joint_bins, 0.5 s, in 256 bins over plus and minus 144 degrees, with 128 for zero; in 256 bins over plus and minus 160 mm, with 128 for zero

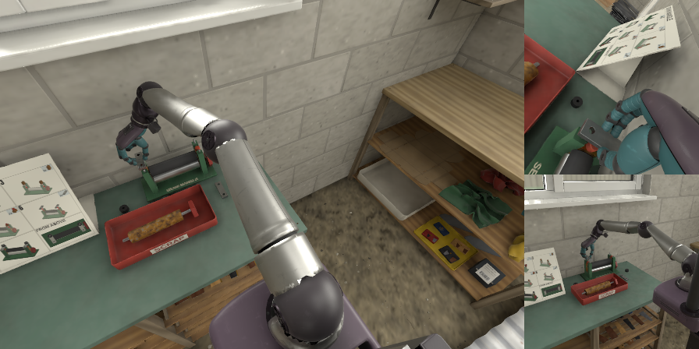R joints 0 76 39 27 -1 74 -82, 721 213 170, 0 1 -100, 0 100 1, 19, tips 15 28 124, 24 62 125, 6 62 125, -10 42 56, -22 42 51. Torso joints 763. Base. Camera 11 118 803, 55 -30 -78, -47 -88 0

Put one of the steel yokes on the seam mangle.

127 130 127 125 127 130 127 12 128 128 128 128 128 128 128 128 128 128 128 128 128 128 128 128 128 128 128
